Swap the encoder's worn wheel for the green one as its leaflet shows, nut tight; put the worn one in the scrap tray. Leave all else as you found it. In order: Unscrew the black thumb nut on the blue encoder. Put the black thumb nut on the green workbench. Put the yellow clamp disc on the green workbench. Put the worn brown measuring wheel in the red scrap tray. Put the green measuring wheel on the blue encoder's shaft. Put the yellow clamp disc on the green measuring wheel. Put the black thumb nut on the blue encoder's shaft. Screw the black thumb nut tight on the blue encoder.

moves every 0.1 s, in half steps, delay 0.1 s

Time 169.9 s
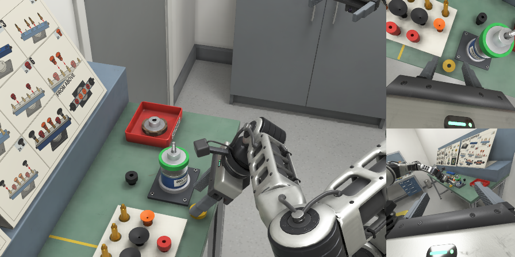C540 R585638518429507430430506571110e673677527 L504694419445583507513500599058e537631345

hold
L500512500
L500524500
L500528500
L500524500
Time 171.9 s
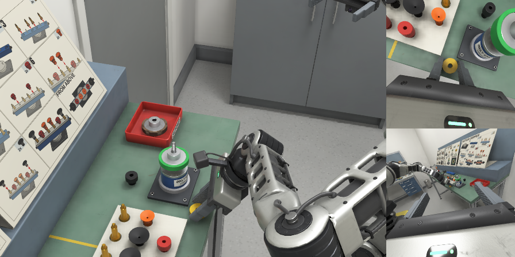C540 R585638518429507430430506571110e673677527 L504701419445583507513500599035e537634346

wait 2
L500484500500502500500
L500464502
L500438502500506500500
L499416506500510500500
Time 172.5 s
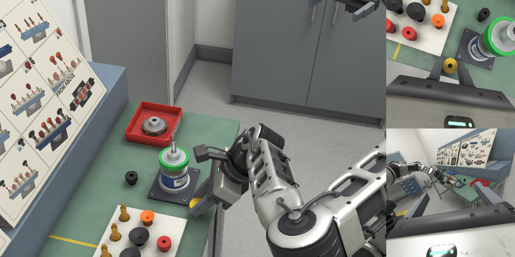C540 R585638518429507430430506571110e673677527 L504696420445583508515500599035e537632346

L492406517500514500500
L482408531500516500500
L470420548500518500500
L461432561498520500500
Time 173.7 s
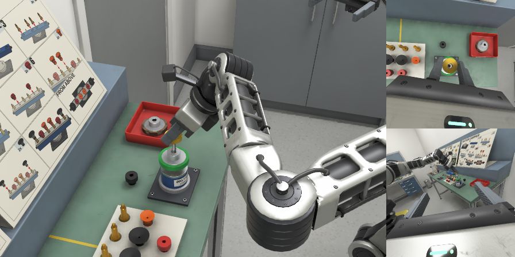C540 R585638518429507430430506571110e674676526 L491667440450584523543500590035e530627356

L500502498
hold
hold
L500508500
L502516500
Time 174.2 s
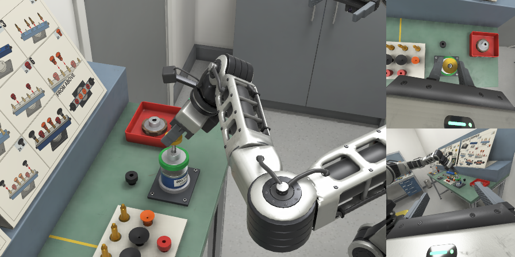C540 R585638518429507430430506571110e674677526 L491668440450584523543500590035e530627356

L500520500
L500522502
L500522500
L500520500
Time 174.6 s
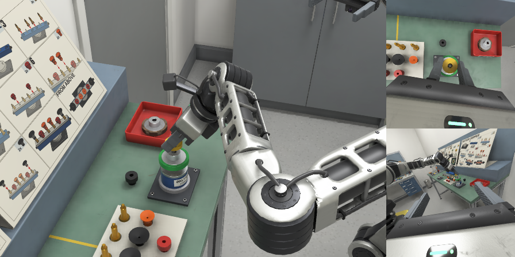C540 R585638518429507430430506571110e674677526 L491673440450584523543500590035e530628356

L500516500
L500514500
L500510500
L500506500
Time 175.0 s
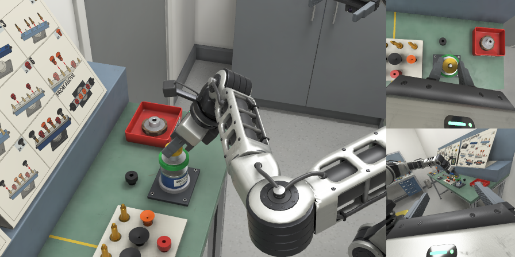C540 R585638518429507430430506571110e674677526 L491676440450584523543500590035e530630356

hold
hold
L500504500500500500519
hold
hold
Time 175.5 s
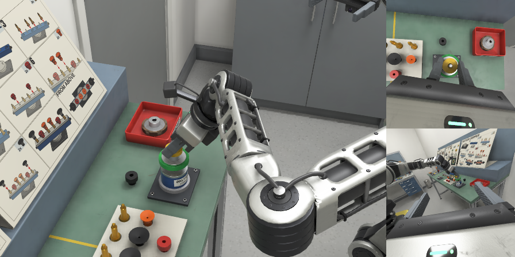C540 R585638518429507430430506571110e674676526 L491676440450583524543500590035e530630356

hold
L500490500500500498500
L500472500499500498500
L490466500496498491492
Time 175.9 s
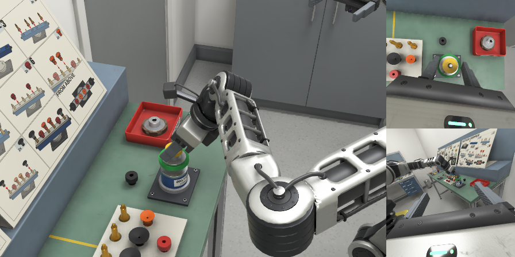C540 R585638518429507430430506571110e674677526 L491676440451584524543500590054e530630356

L475474500490498481500
L458494502488498472500
L443516505485496468500
L436532503485496468500
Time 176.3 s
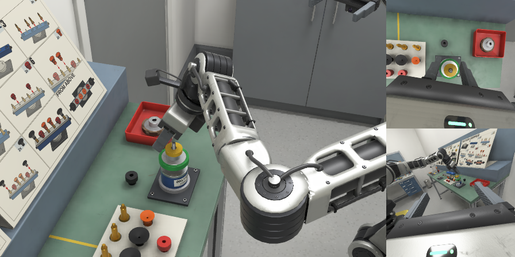C540 R585638518429507430430506571110e674677526 L486671440461590518541500591046e527628361

L434536503485496468500
L444542501485496468500
L458554502487496470500
L475558502491496477500
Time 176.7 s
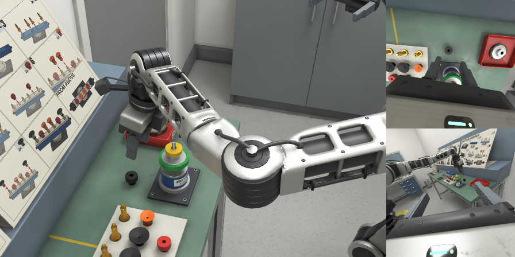C540 R585638518429507430430506571110e674677526 L473679441485599506539500592046e522629378

L490550500493498486500
L497538497496500493500
L499526498497500495500
L500516498
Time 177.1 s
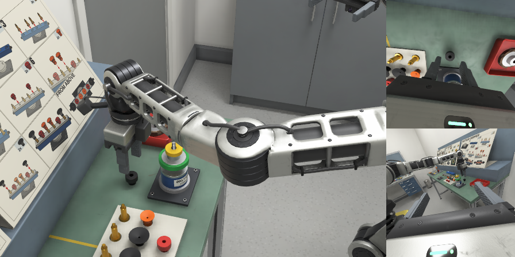C540 R585638518429507430430506571110e674677526 L470689441499600501538500593046e522632390

L500508498
L500504500
hold
hold
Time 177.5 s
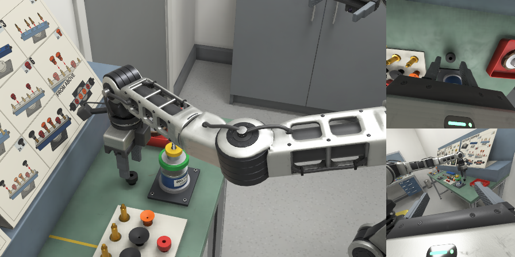C540 R585638518429507430430506571110e674677526 L470692441500600500537500593046e522633391

hold
L500516500498498500500
L498530500
L498534500
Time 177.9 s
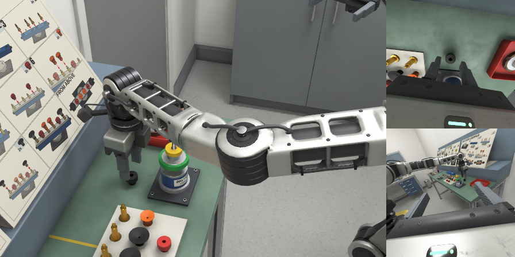C540 R585638518429507430430506571110e674676526 L470694441500600500537500593046e522634391

L498530500
L500524500
L502516500
L500510500
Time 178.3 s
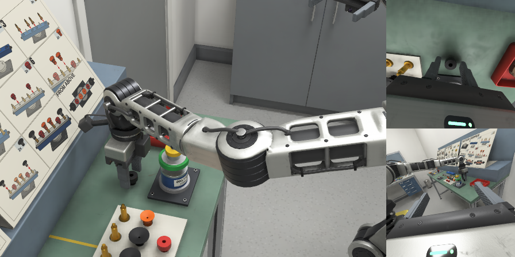C540 R585638518429507430430506571110e674677526 L469700441500600500536500593046e523636393

hold
L500502500
L502500500500500498460
L500500500500500498460
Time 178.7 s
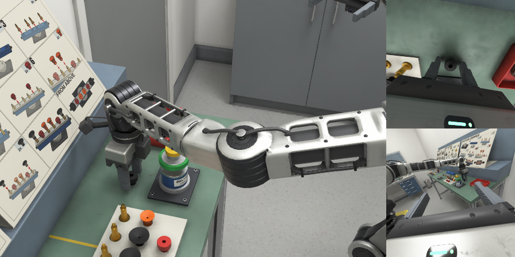C540 R585638518429507430430506571110e674677526 L469701441500600500537500593045e523637393

L500500502500500500469
hold
hold
hold
L500482498
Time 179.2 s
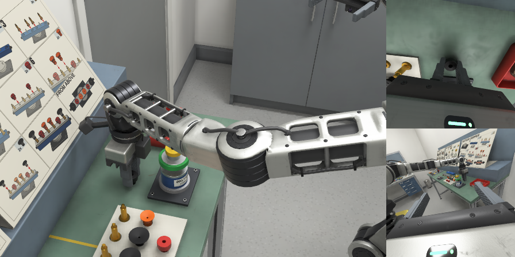C540 R585638518429507430430506571110e674677526 L469701441500600500536500593026e523637394

L500462498e495480486
L500440500e493468486
L500430500500498500500
L500440500500480500500
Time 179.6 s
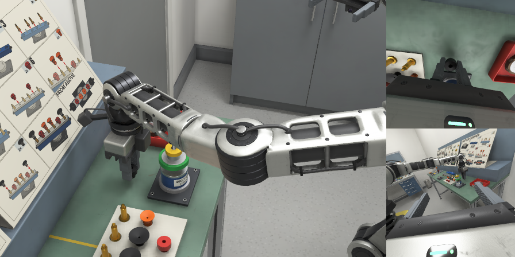C540 R585638518429507430430506571110e674677527 L470694441500600500536500593026e522633392

L500460500500458500500
L502476500500428498500
L504480501500402498500
L508480500500390500500
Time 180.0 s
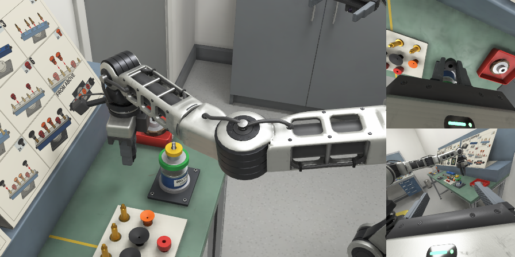C540 R585638518429507430430506571110e674677527 L470684441500600500506500600026e521630391

L513480499498388500500e501494486
L517480498500388500500e498490483
L519478498500388500500
L521478497500388498500
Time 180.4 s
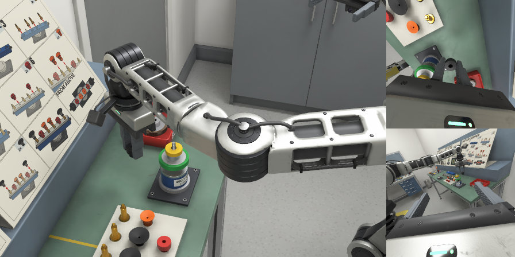C540 R585638518429507430430506571110e674677527 L472679441500600500431500572026e521629388

L525478498500388498500
L527478498500388500500
L527478498500390500500
L525480498500390498500e502498484
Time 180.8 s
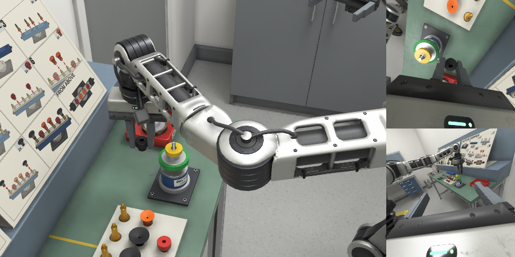C540 R585638518429507430430506571110e674677527 L477674440500600500400500497026e522629384

L525482498500388498500e502496484
L525482500500388498500
L523482499500388500500
L523482497500386500500
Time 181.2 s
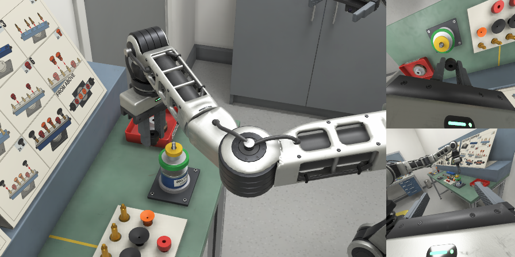C540 R585638518429507430430506571110e674677527 L483670440500600501435500424026e522629381

L523482497500386498500
L523482499500388498500e502500490
L523484499500388500500e499494494
L521488499500388500500e500492490
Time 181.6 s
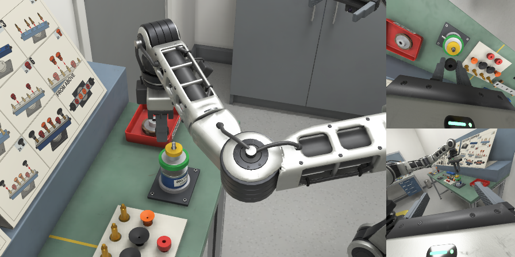C540 R585638518429507430430506571110e674677527 L488666440500600500513500401026e522630379

L519494498500388500500e500488490
L515502499500388500500
L511506498500390500500
L507512498500406498500
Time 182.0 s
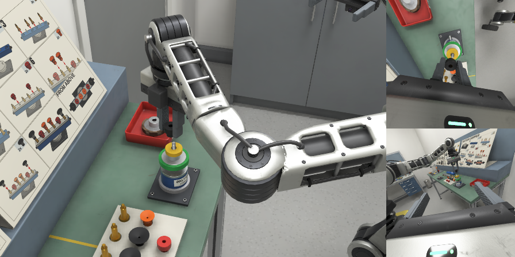C540 R585638518429507430430506571110e674677527 L492665439499600499582500443026e523628377

L504512499502426500500
L502510500500452500500
L500506500500472500500
L500504502500486500500
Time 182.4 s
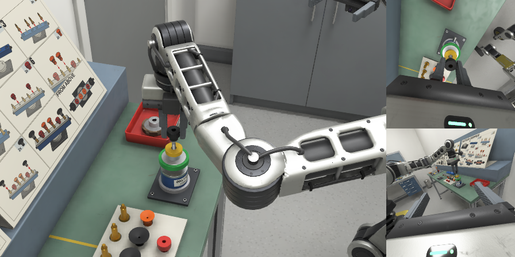C540 R585638518429507430430506571110e674677527 L493667439500600500600500496026e523631376

L500502500
L500500500
hold
hold
L500508500
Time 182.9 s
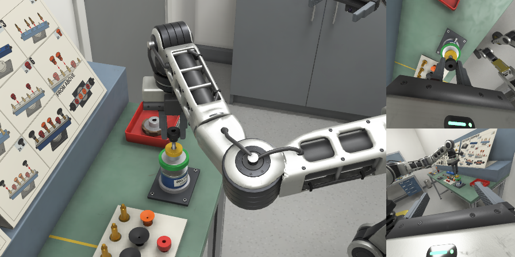C540 R585638518429507430430506571110e674677527 L493668439500600500600500502026e523631376

L500516500
L500518498
L500516500
L500512500
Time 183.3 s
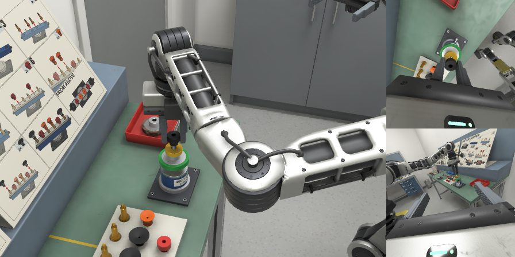C540 R585638518429507430430506571110e674677527 L493671439500600499600500502026e523632376

L500510500
hold
hold
L500504500500548500500e499490496
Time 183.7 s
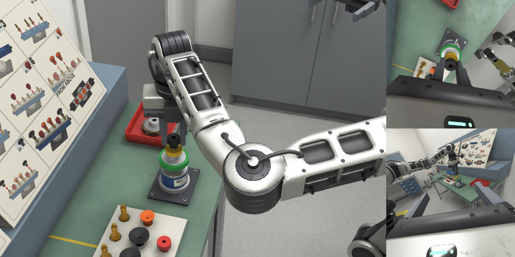C540 R585638518429507430430506571110e674677527 L493672439500600500600500502026e523633376

L500504500500598500500
L500504500500616500500
L500504500500618500500
L500504500500618500500
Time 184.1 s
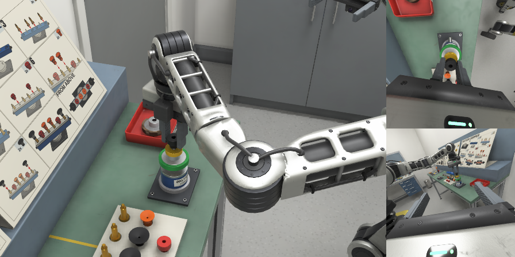C540 R585638518429507430430506571110e674677527 L493672439500600500580500439026e523631375

L500504500500618500500
L500504500500618500500
L500504500500620500500e499488496
L500504498500620500500
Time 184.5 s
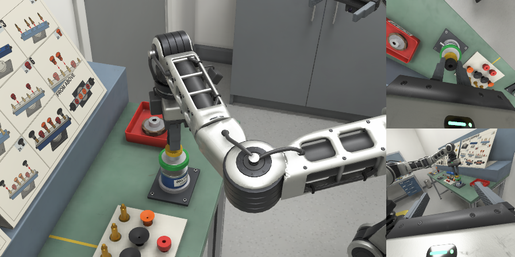C540 R585638518429507430430506571110e674677527 L493672439500600500505500400026e523631375

L500504498500618500500
L500504498500618500500
L500504500500618500500
L500504500500618500500
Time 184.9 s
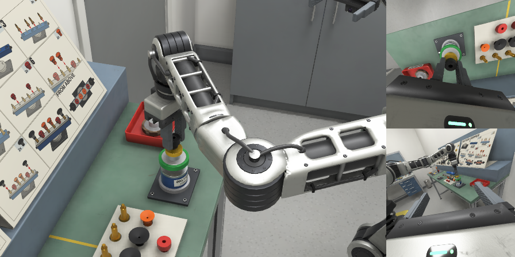C540 R585638518429507430430506571110e674677527 L493672439500600500426500432026e523629374

L500504500500618500500
L500504500500618500500e501494496
L500504500500618500500
L500504500500620500500
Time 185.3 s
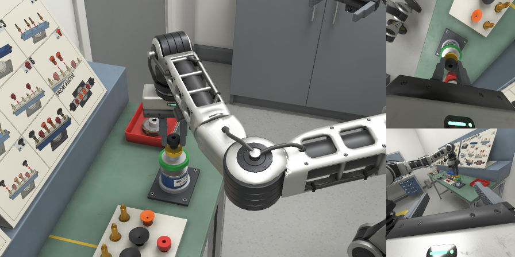C540 R585638518429507430430506571110e674677527 L493672439500600500401500513026e523628374

L498504500500618500500
L500504500500618500500
L500504500500618500500e498490500
L500504500500618500500
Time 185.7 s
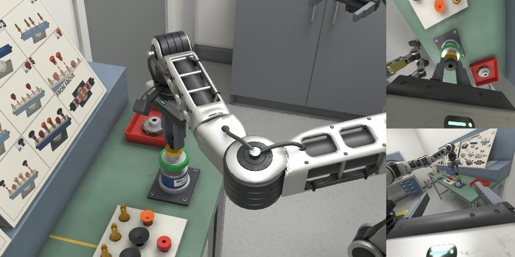C540 R585638518429507430430506571110e674677526 L493672439500600500447500585026e523628374

L500504500500618500500
L500504500500618500500
L500504500500618502500
L500504500500618502500
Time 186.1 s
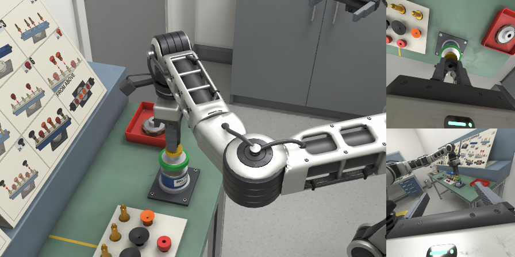C540 R585638518429507430430506571110e674677527 L493672439500600500531500595026e523627374

L500504500500610500500e500496498
L500504500500568500500
L500504500500524500500
hold
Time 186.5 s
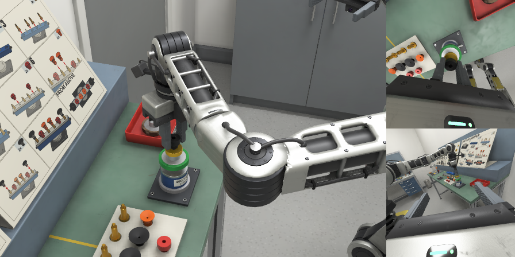C540 R585638518429507430430506571110e674677527 L493672439500600500581500559026e523626374

hold
L500504500500500500514
L500504500500500500509
hold
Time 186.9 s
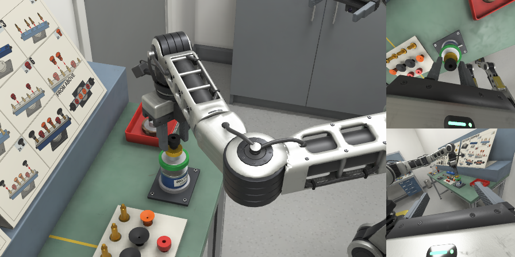C540 R585638518429507430430506571110e674677527 L493673439500600500581500558040e523626374

hold
L500498500500492500500
L500500500500450500500
L500500500500406500500
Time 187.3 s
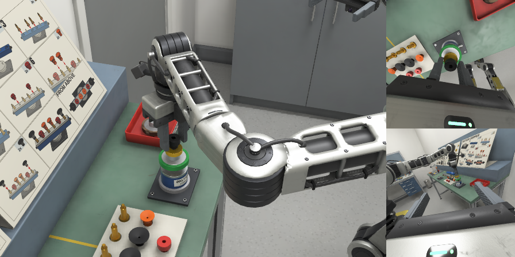C540 R585638518429507430430506571110e674677527 L493673439500600500577500564035e523626374

L500500500500386500500e500500500
L500500500500380500500
L500500500500378500500
L500500500500380500500
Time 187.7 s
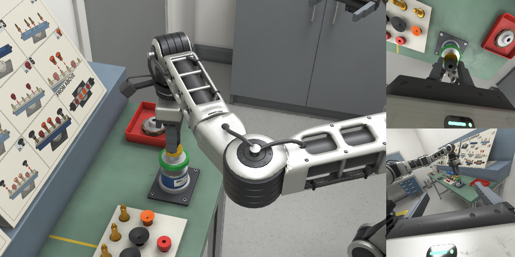C540 R585638518429507430430506571110e674677527 L493673439500600500503500600035e523627374

L500498500500380500500e500502500
L500500500500380500500
L500500500500380500500
L500500500500380500500e500500500
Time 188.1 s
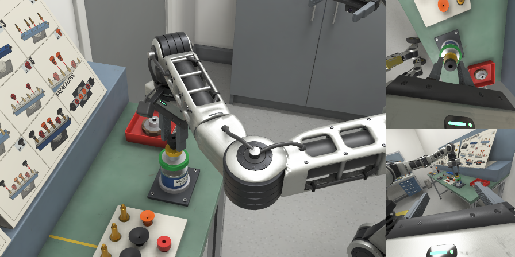C540 R585638518429507430430506571110e674677527 L493673439500600500424500565035e523628374

L500500500500380500500
L500498500500380500500
L500500500500380498500
L500500500500380498500
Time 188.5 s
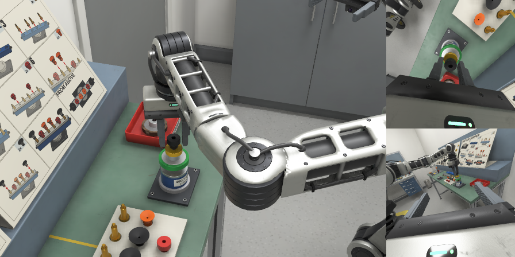C540 R585638518429507430430506571110e674677527 L493672439500600500402500481035e523628374

L500500500500380500500e500500500
L500500500500380500500
L500500500500380500500
L500500500500380500500
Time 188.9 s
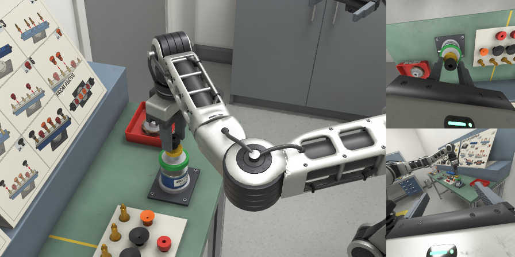C540 R585638518429507430430506571110e674677527 L493672439500600500454500411035e523629375

L500500500500380500500e500500500
L500500500500380500500
L500498500500380500500
L500500500500388500465
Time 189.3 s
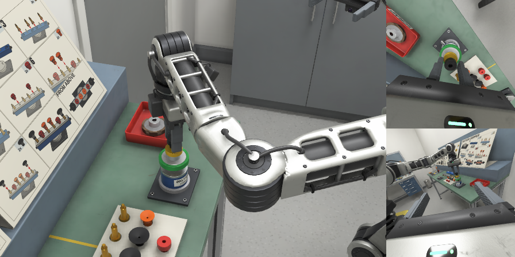C540 R585638518429507430430506571110e674677527 L493672439500600500541500409035e523630375

L500500500500430500500
L500500500500474500500
hold
L500500500500508500500
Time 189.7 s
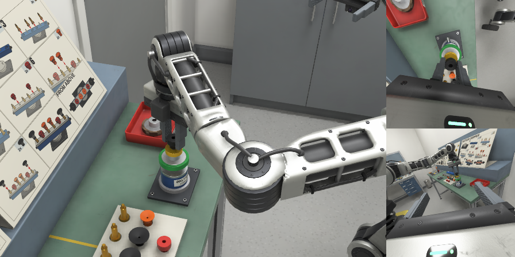C540 R585638518429507430430506571110e674677527 L493672439500600500575500434026e523631375

L500500500500550500500
L500500500500596500500
L500500500500616500500e499488498
L500500500500620500500
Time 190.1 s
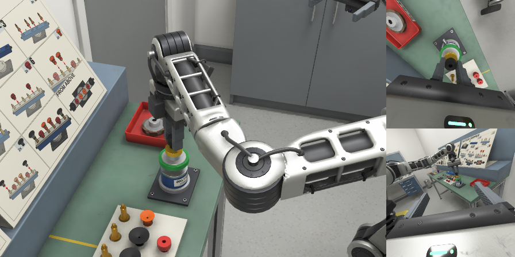C540 R585638518429507430430506571110e674677527 L493672439500600500537500407026e523631375

L500500500500620500500
L500500500500620500500
L500500500500620500500
L500500500500620500500
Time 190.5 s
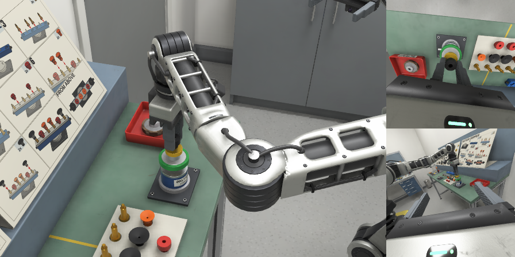C540 R585638518429507430430506571110e674677527 L493672439500600500450500413026e523630375

L500500500500620500500e499488498
L500500500500620500500
L500500500500620500500
L500500500500620500500
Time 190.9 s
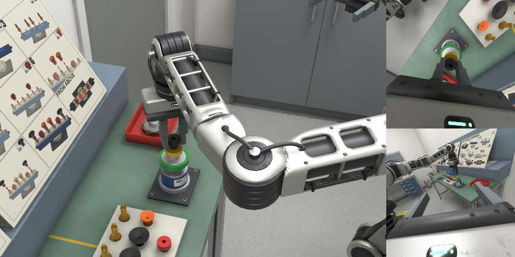C540 R585638518429507430430506571110e673677527 L493672439500600500401500485026e523628374

L500500500500620500500
L498500500500620500500
L498500500500622500500e500494498
L498500500500620500500
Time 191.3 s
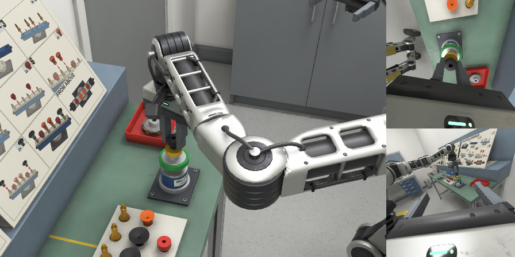C540 R585638518429507430430506571110e674677527 L493672439500600500426500568026e523628374

L498500500500620500500
L498500500500620500500
L498500500500620500500e501494496
L498500500500620500500
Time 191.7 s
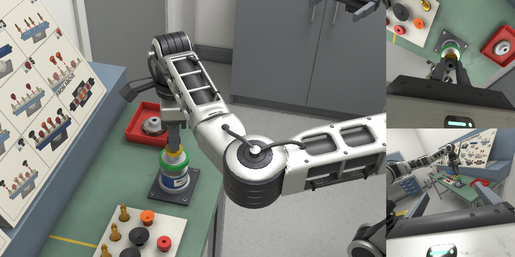C540 R585638518429507430430506571110e674677527 L493672439500600500507500600026e523627374

L498500500500620500500
L498500500500612500500
L498500500500570500500
L498500500500526500500
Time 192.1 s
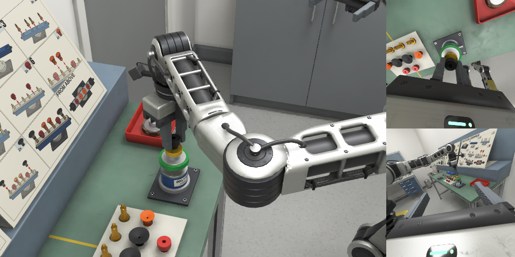C540 R585638518429507430430506571110e674677527 L493672439500600500578500562026e523627374

hold
hold
L498500500500500500514
L498500500500500500509
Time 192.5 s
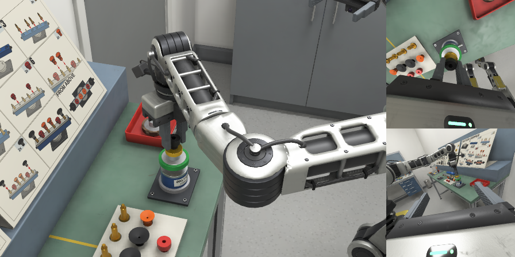C540 R585638518429507430430506571110e674677527 L493672439500600500581500558031e523627374

L500500500500490500500
L502500500500448500500e501496496
L502500500500406500500
L500500500500384500500
